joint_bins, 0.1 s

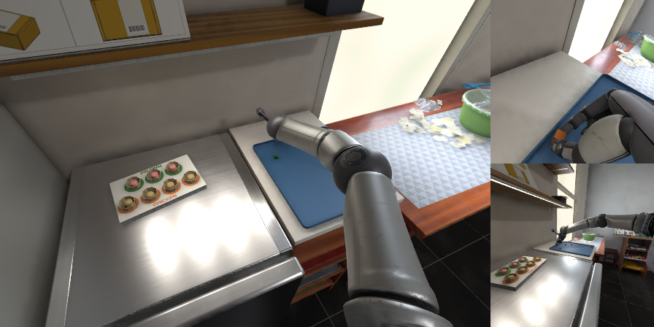R joints 96 40 54 51 -114 -50 124, 693 -405 29, 50 7 -87, 14 -99 0, 3, tips 13 27 104, 13 49 105, 5 37 59, -8 34 52. Torso joints 737. Base. Camera 127 -34 562, 65 -27 -71, -38 -92 0

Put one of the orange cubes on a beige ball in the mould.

137 134 130 145 124 124 126 0 128 128 128 128 128 128 128 128 128 128 128 128 128 128 128 128
